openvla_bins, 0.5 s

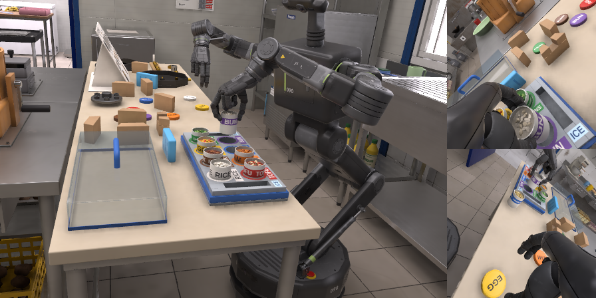R -80 -272 1581, -8 93 37, 8 37 -92, 65, tips 15 7 125, 24 87 126, 6 87 126, -9 40 66, -22 39 59. L 16 -99 1178, -8 93 37, 99 2 16, 44, tips 15 -16 124, 23 -75 126, 6 -75 125, -10 -43 56, -22 -42 51. Base. Camera 457, 8 -93 -37

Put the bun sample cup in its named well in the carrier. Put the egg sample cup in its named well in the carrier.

128 127 130 128 127 126 174 128 128 128 128 128 128 128 128 128 128 128 128 128 128 128 128 129 127 128 128 128 78 128 128 128 128 128 128 128 128 128 128 128 128 128 128 128 128 128 128
